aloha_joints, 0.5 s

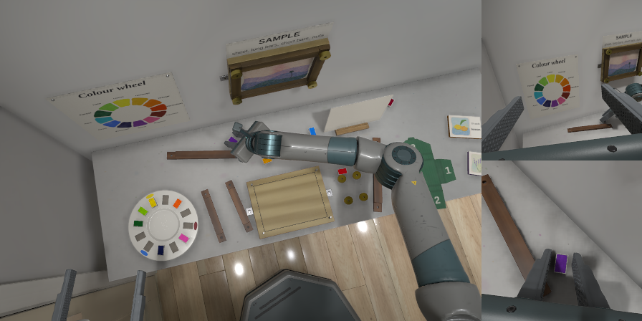R joints 67 32 -80 83 -128 57 36, 792 -156 823, 50 18 -85, 35 -94 0, 34. L joints 151 -8 136 139 111 94 -147, 565 264 1270, 81 -55 -21, -55 -83 6, 128. Torso joints 716. Base. Camera 465 19 2000, 20 -13 -97, -54 -84 0
[2.629, -0.135, 2.366, 2.428, 1.937, 1.649, -2.560, 1.00, 1.164, 0.560, -1.404, 1.451, -2.235, 1.000, 0.636, 0.27, 0.716, 0.000, 0.000, 0.000]

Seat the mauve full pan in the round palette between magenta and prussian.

[2.629, -0.135, 2.366, 2.428, 1.937, 1.649, -2.561, 1.00, 1.179, 0.566, -1.397, 1.472, -2.228, 1.027, 0.650, 0.10, 0.716, 0.000, 0.000, 0.000]
